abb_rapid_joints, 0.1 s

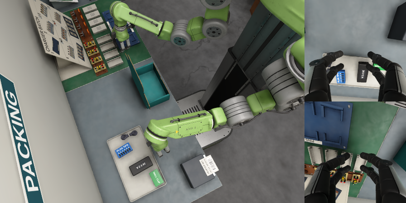R joints 40 -13 51 70 50 -127 -98, 421 -449 905, 14 0 -99, -25 97 -3, 23, tips 18 -20 147, 18 20 146, -18 20 146, -18 -20 147. L joints -8 -29 84 47 46 -128 -29, 460 142 931, -1 0 -100, -13 99 0, 59, tips 18 38 146, 18 -38 146, -18 -38 146, -18 37 147. Torso joints 784. Base. Camera 531 281 1886, -13 -33 -93, -92 40 -2
T_ROB_R: MoveAbsJ [39.6,-13.0,50.6,70.4,50.5,-127.1,-97.9], vmax, fine, tool0;
T_ROB_R: g_MoveTo 23.5;
T_ROB_R: Set_thumb [18.4,-19.8,146.5];
T_ROB_R: Set_index [18.4,19.7,146.2];
T_ROB_R: Set_middle [-18.4,20.0,146.5];
T_ROB_R: Set_ring [-18.4,-19.9,146.7];
T_ROB_L: MoveAbsJ [-8.3,-28.7,83.8,46.7,45.6,-127.8,-28.7], vmax, fine, tool0;
T_ROB_L: g_MoveTo 59.1;
T_ROB_L: Set_thumb [18.1,37.5,146.3];
T_ROB_L: Set_index [18.4,-37.6,146.3];
T_ROB_L: Set_middle [-18.4,-37.8,146.5];
T_ROB_L: Set_ring [-18.4,37.0,146.5];
Set_torso [784.2];
Set_base [0.0,0.0,0.0];

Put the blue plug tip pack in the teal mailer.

T_ROB_R: MoveAbsJ [39.9,-13.2,50.6,70.5,50.6,-127.1,-98.1], vmax, fine, tool0;
T_ROB_R: Set_thumb [18.4,-20.0,146.6];
T_ROB_R: Set_index [18.4,20.1,146.3];
T_ROB_R: Set_middle [-18.4,20.0,146.2];
T_ROB_R: Set_ring [-18.4,-19.8,146.6];
T_ROB_L: MoveAbsJ [-8.5,-29.2,84.1,47.0,45.6,-127.9,-28.5], vmax, fine, tool0;
T_ROB_L: g_MoveTo 59.4;
T_ROB_L: Set_thumb [18.1,37.7,146.3];
T_ROB_L: Set_index [18.4,-38.1,146.7];
T_ROB_L: Set_middle [-18.4,-38.2,147.2];
T_ROB_L: Set_ring [-18.4,37.6,146.5];
Set_base [0.3,0.3,0.0];
